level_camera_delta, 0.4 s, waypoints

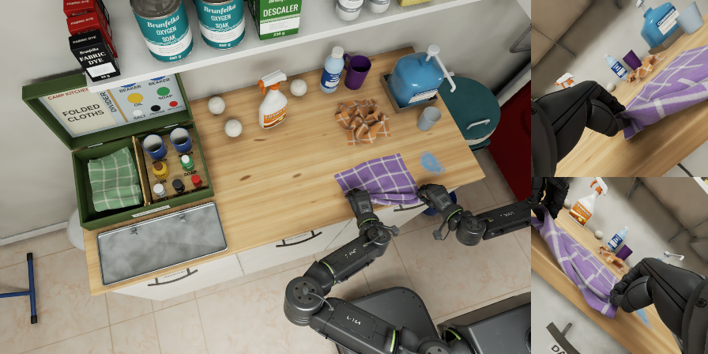R 521 1140 393, -21 87 45, -36 -50 79, 0, tips 13 30 104, 17 38 104, 5 39 105, -10 39 102, -23 40 92. L 311 1140 382, -8 87 49, 14 50 -86, 0, tips 13 -28 104, 19 -41 105, 3 -42 106, -11 -42 103, -24 -44 93. Base. Camera 2077, 1 93 37, 100 -1 0

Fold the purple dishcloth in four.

R500500500t503524489i498487493m499492495r500500500l500501500 L500500500500500500539t500515500i499475500m501477499r500476500l501478499 B500500500
